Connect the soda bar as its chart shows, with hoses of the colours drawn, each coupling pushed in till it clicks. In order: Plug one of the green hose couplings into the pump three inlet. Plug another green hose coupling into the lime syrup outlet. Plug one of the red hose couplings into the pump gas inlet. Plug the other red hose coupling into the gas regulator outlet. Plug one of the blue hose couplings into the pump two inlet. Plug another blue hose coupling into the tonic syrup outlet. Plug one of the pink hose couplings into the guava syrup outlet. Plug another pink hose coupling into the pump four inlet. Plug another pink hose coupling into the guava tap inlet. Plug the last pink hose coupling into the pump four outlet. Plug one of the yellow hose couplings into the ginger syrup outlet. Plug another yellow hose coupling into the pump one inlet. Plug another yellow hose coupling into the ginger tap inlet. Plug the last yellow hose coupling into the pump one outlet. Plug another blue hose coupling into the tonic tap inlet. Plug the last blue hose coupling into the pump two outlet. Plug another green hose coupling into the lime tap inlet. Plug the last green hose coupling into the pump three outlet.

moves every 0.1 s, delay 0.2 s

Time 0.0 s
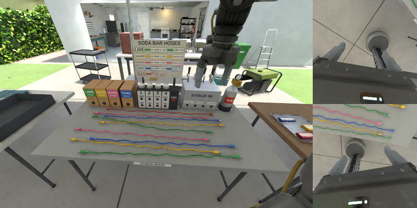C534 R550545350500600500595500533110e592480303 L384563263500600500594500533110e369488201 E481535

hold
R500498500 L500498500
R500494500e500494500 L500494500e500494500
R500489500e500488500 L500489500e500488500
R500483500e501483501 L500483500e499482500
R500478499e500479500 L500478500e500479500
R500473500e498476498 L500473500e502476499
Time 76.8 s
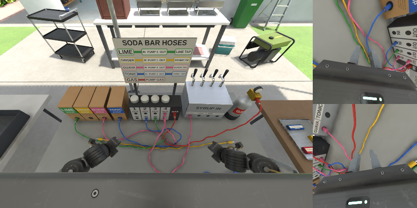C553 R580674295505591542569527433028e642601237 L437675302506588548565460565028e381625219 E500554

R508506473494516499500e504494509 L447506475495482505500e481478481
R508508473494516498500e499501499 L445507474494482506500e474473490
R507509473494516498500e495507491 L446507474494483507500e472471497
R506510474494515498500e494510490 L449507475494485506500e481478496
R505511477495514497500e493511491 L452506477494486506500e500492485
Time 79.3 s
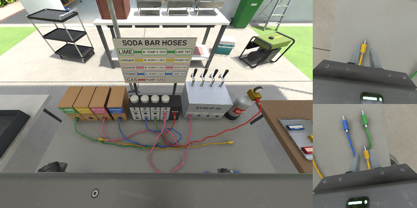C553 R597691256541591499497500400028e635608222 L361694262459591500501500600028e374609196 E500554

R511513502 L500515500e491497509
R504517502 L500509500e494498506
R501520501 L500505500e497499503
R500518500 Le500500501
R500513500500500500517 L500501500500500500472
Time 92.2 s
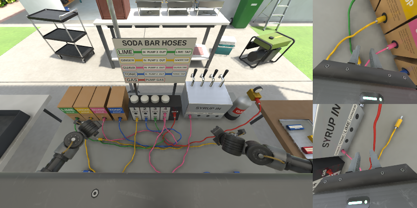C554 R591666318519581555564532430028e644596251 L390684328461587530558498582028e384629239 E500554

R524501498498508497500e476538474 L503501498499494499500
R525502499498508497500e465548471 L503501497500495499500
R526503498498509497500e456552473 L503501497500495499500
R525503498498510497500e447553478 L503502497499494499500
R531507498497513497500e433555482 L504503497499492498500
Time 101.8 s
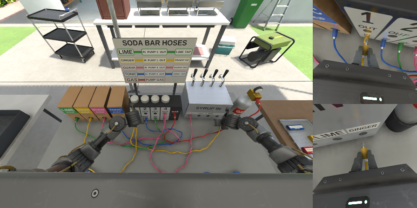C553 R614694349514590542599486496016e627615260 L462677345487590543599513501016e413635270 E500554

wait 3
R504500505499500500500 L498500505499500501500
R507499509 L497500509498500501500
R505499512499500500500 L497500512
R502500512 L499500511
R501500511 L500499510
R500499510 L500500510
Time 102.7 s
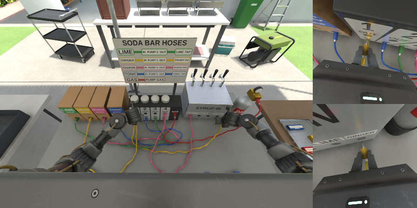C554 R616694353515590540599486496016e626615264 L461677349487590541599514501016e416635272 E500554

R500499515501500500500 L500500514
R500499520502500500500 L500500519501500499500
R501499521 L500500519
R501499518503500500500 L500500517
R501499517 L500500517
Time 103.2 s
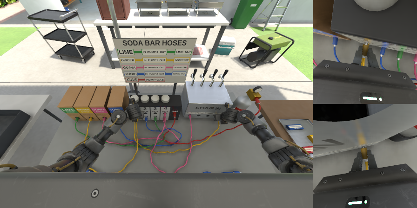C553 R616694360514591540599486496016e623615272 L461678355487591540599514501016e419634278 E500554

R501499515
hold
hold
R501499508502500500500 L500501507
R500499503501500500500 L500501503502500500500
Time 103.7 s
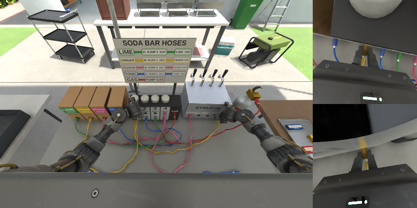C553 R616694360514590540599486496016e623615272 L461677356487591540599514501016e419634278 E500554

R500499499500500500500 L500501499
R500500497 L499500497
hold
R500500499500500500512 L499500498500500500512
hold
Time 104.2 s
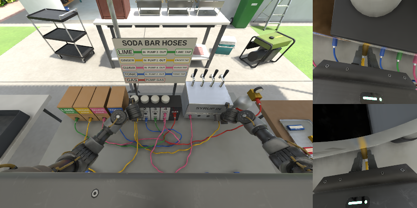C554 R616694357514590541599486496016e623615268 L461677353487590541599514501016e417634275 E500554

hold
L500500500
hold
hold
hold
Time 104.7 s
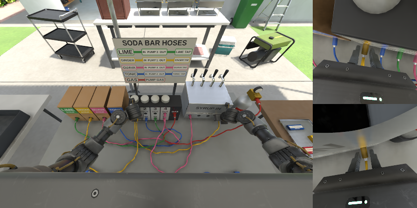C553 R616694358514590540599486496028e623615268 L461678354487590541599514501028e417634275 E500554

hold
R498490490 L501492491
R495479479501500500500 L502483482
R490469468504498499500e524489468 L501477472503497496500
R483466463507496499500 L498477467507493493500
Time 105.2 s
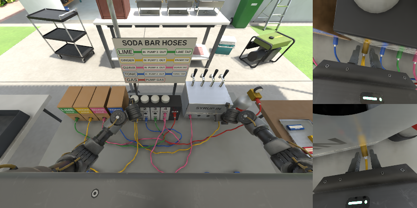C554 R615690353514590541599486496028e626614264 L461674350487590541599514501028e418635271 E500554

R473467465510494501500 L492483467508492490500e476505468
R464471470512495504500 L486490470508492488500e470501467
R459475472511501509500 L479499472505490489500e468499467
R458478469508507512500 L475504472502488491500e469497468
R465482465505512513500 L473507472499486493500e475496469
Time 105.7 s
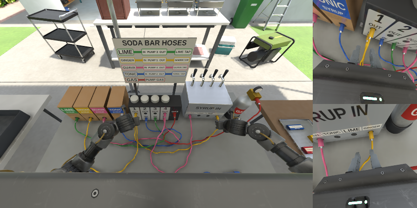C553 R601674337508583556600491499028e636609245 L456667335495586550599496516028e406637255 E500554

R473486459503515513500 L472508472498485495500e479495470
R484491454500517512500 L473508472497484496500e481495472
R491496451498517510500 L473508473497484496500e482494473
R497499451497518508500 L473508474497484496500e483493474
R500500453496518507500 L473507475498484497500e484492476
